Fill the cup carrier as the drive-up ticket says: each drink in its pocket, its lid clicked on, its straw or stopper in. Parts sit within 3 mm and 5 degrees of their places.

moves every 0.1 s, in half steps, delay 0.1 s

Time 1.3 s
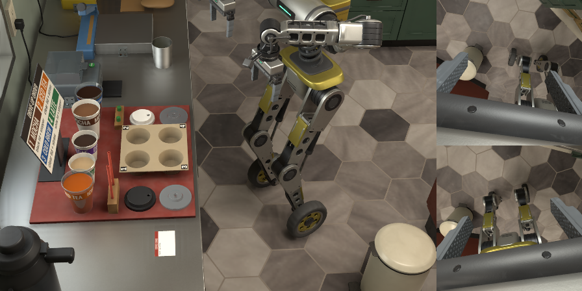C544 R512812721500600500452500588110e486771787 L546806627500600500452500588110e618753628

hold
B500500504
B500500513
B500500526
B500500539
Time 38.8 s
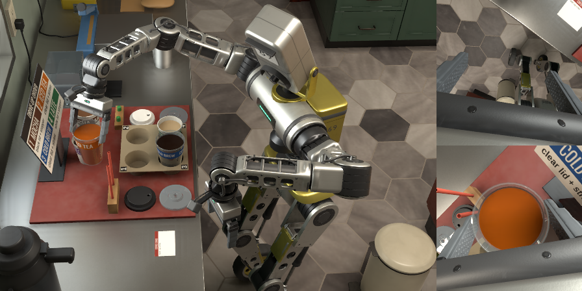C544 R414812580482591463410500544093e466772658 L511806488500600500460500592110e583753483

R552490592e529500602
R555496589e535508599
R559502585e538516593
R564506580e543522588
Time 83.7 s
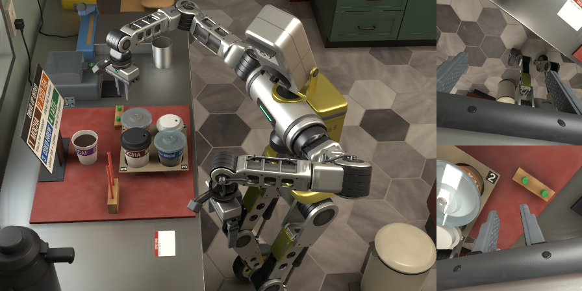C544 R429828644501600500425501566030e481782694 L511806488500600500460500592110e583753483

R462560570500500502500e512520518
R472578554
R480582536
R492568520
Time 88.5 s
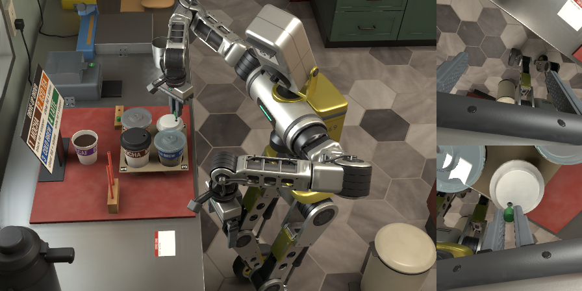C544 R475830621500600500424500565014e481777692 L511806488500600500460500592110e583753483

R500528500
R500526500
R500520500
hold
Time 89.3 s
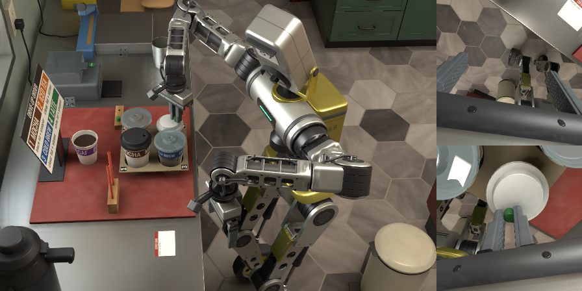C544 R475835621500600500424500565014e481779693 L511806488500600500460500592110e583753483

hold
R500500500500500500516
hold
hold
hold
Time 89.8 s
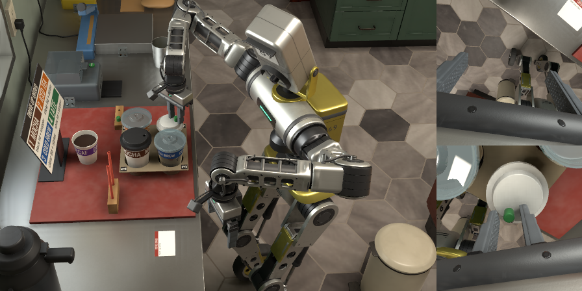C544 R475835621500600500424500565030e481779693 L511806488500600500460500592110e583753483

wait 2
R500484500
R494466503500498500500
R474454511500486502500
R453450521500472500500
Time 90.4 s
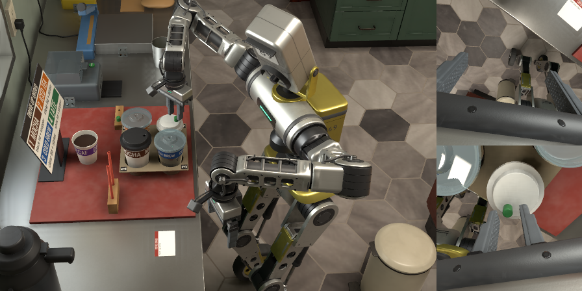C544 R473828622500600500421500561030e482778693 L511806488500600500460500592110e583753483

R429466532500458500500e510502512
R410488541500448500500e508508511
R403504545502444502500
R403514545502442502500
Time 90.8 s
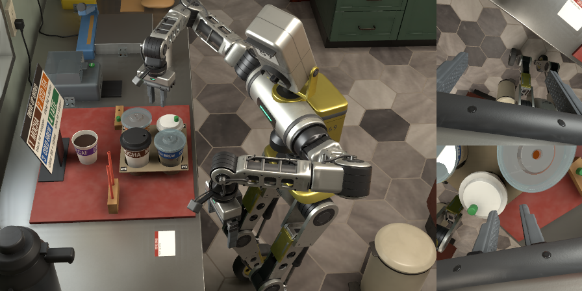C544 R455824630500600500405500530030e483780695 L511806488500600500460500592110e583753483

R402522543500442502500
R404530542500444502500
R410544539500448502500
R417558536500452502500
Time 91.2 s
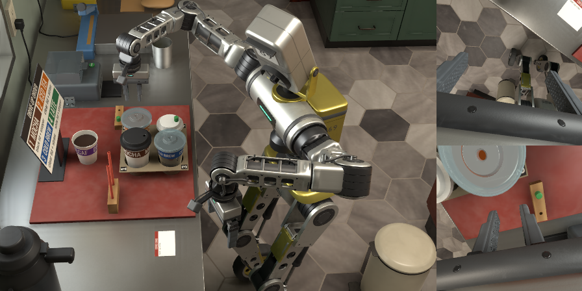C544 R434831639500600500401500489030e481783694 L511806488500600500460500592110e583753483

R434574529502462502500e485514486
R455584521502472502500e488512488
R476570511500484502500e493516495
R489548504
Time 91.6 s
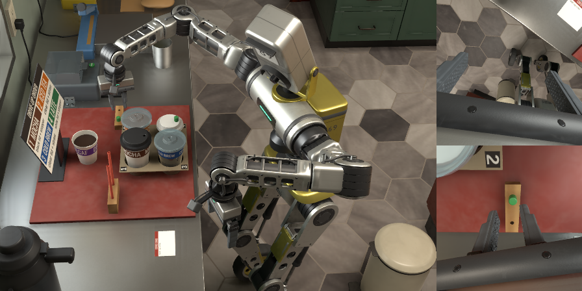C544 R424846644500600500405500467030e478786691 L511806488500600500460500592110e583753483

R496524501
R500508498
hold
hold
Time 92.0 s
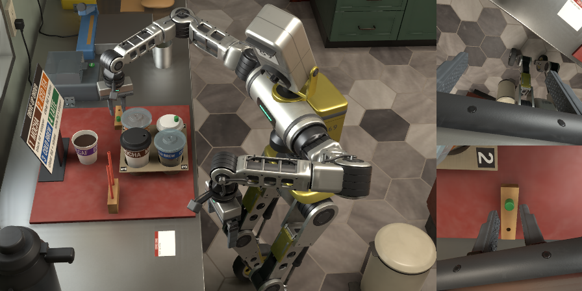C544 R423849644500600500405500467030e478788691 L511806488500600500460500592110e583753483

R500516498500498500500
R499532496
R500536498
R500530500
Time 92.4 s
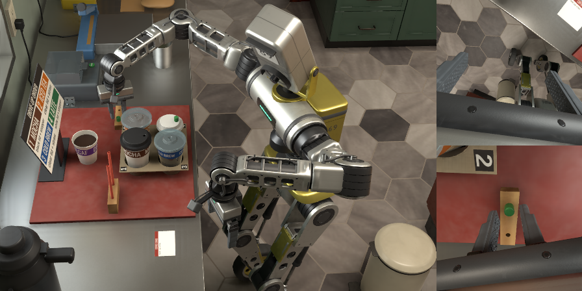C544 R423855643500600500406500466030e477789691 L511806488500600500460500592110e583753483

R500516500
hold
hold
R500500500500500500478
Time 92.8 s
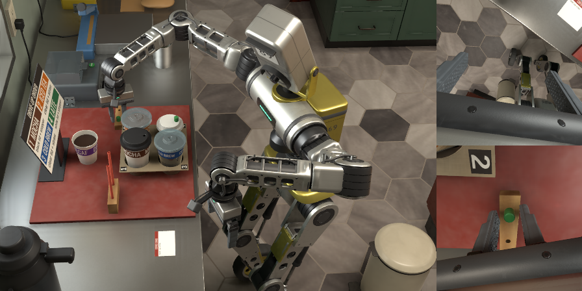C544 R423857643500600500406500466030e477790691 L511806488500600500460500592110e583753483

hold
hold
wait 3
R500486500
R500466500
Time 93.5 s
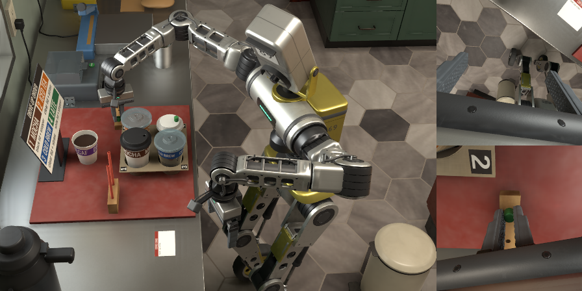C544 R423857644500600500406500466013e477790691 L511806488500600500460500592110e583753483

R502436498
R503416495e504472499
R509404484e501468494
R517406470e500466490
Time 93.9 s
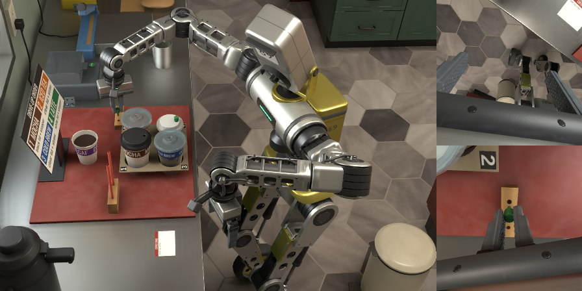C544 R424841643499600500406499467013e478784691 L511806488500600500460500592110e583753483

R526416452
R533426439
R539440427
R544454420
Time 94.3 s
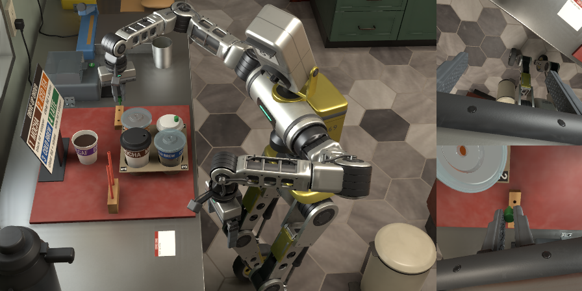C544 R430824631499600500406499467013e476778685 L511806488500600500460500592110e583753483

R547464416e486468460
R548472411e485468452
R550482409e484472448
R550488409
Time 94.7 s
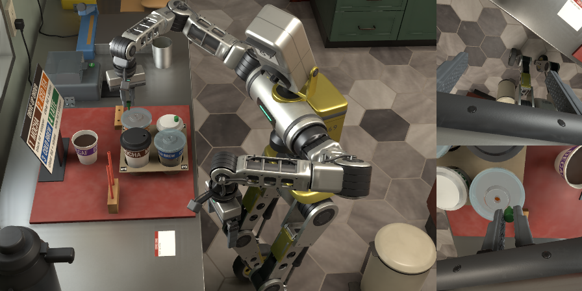C544 R440816613499600501406500467013e472771675 L511806488500600500460500592110e583753483

R547494414
R544500420
R532508441
R518514466
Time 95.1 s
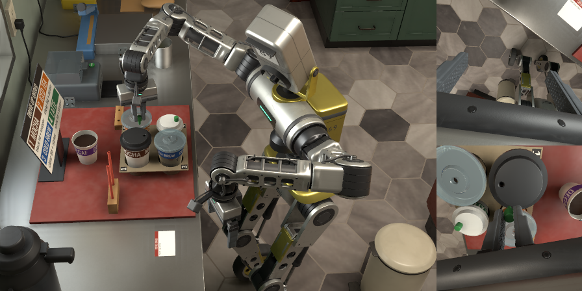C544 R450815595499600501406500466013e469768663 L511806488500600500460500592110e583753483

R508512486e499498492
Re502494500
hold
hold
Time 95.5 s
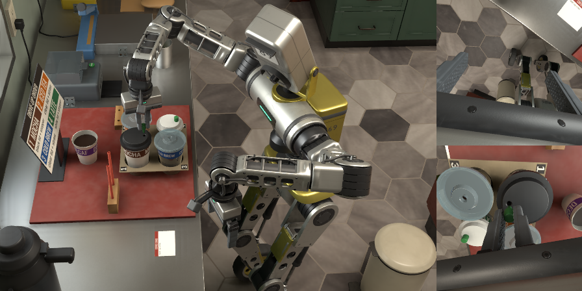C544 R452817592500600500406500467013e469768662 L511806488500600500460500592110e583753483

R500510500
R500522500
R498528500
R500528500
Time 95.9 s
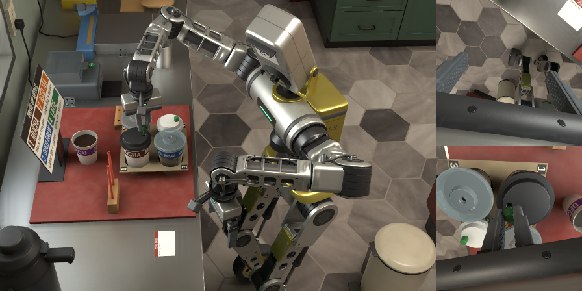C544 R452820592500600500406500467013e468769662 L511806488500600500460500592110e583753483

R500528500
R500524500
R500510500
R500502500
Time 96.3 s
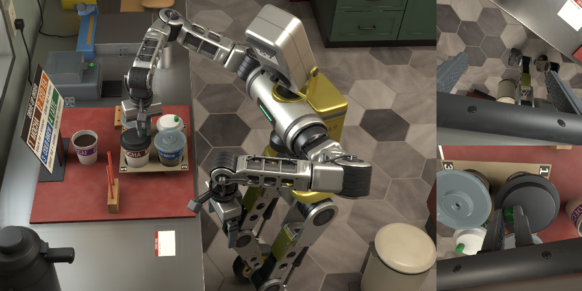C544 R452825592499600500406499467013e468771662 L511806488500600500460500592110e583753483

hold
hold
hold
R500502500500500500516
hold
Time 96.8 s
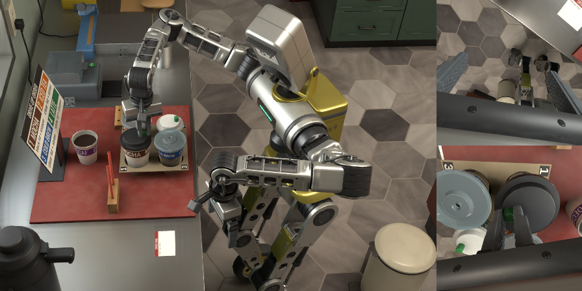C544 R452825592499600500406500467013e468771662 L511806488500600500460500592110e583753483

hold
hold
hold
hold
R500482500
